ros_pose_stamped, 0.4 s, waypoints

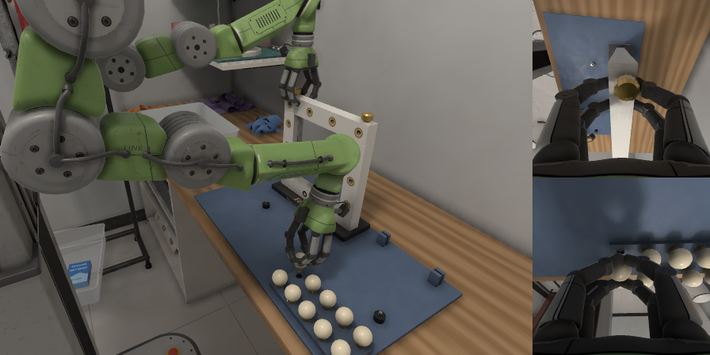R 409 -210 858, -28 -1 -96, 0 -100 0, 0, tips 22 -4 142, 18 10 145, -18 4 143, -18 -7 143. L 622 120 1109, 2 0 -100, 100 5 2, 26, tips 19 22 145, 18 -21 144, -18 -20 144, -18 22 145. Base. Camera 40 -646 1391, 46 74 -50, 86 -52 2
right_pose: {position: {x: 0.4086, y: -0.2103, z: 0.8577}, orientation: {x: 0.990, y: 0.002, z: -0.140, w: 0.003}}
right_gripper: {position: 0.0000}
right_thumb: {thumb_x: 0.0216, thumb_y: -0.0043, thumb_z: 0.1421}
right_index: {index_x: 0.0184, index_y: 0.0096, index_z: 0.1451}
right_middle: {middle_x: -0.0184, middle_y: 0.0039, middle_z: 0.1426}
right_ring: {ring_x: -0.0184, ring_y: -0.0073, ring_z: 0.1433}
left_pose: {position: {x: 0.6225, y: 0.1197, z: 1.1090}, orientation: {x: 0.688, y: 0.726, z: 0.006, w: 0.005}}
left_gripper: {position: 0.0264}
left_thumb: {thumb_x: 0.0188, thumb_y: 0.0219, thumb_z: 0.1448}
left_index: {index_x: 0.0184, index_y: -0.0205, index_z: 0.1440}
left_middle: {middle_x: -0.0184, middle_y: -0.0203, middle_z: 0.1438}
left_ring: {ring_x: -0.0184, ring_y: 0.0222, ring_z: 0.1446}
base: {forward: 0.0000, left: 0.0000, turn_left: 0.000}

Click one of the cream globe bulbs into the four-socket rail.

right_pose: {position: {x: 0.4314, y: -0.1630, z: 0.9219}, orientation: {x: 1.000, y: 0.006, z: -0.002, w: 0.000}}
right_thumb: {thumb_x: 0.0176, thumb_y: 0.0188, thumb_z: 0.1250}
right_index: {index_x: 0.0184, index_y: -0.0335, index_z: 0.1100}
right_middle: {middle_x: -0.0184, middle_y: -0.0321, middle_z: 0.1125}
right_ring: {ring_x: -0.0184, ring_y: 0.0318, ring_z: 0.1123}
left_pose: {position: {x: 0.6209, y: 0.1205, z: 1.0935}, orientation: {x: 0.687, y: 0.727, z: 0.000, w: -0.002}}
left_gripper: {position: 0.0119}
left_thumb: {thumb_x: 0.0186, thumb_y: -0.0166, thumb_z: 0.1215}
left_index: {index_x: 0.0184, index_y: 0.0285, index_z: 0.1088}
left_middle: {middle_x: -0.0184, middle_y: 0.0274, middle_z: 0.1104}
left_ring: {ring_x: -0.0184, ring_y: -0.0282, ring_z: 0.1092}
base: {forward: 0.0001, left: 0.0001, turn_left: 0.000}
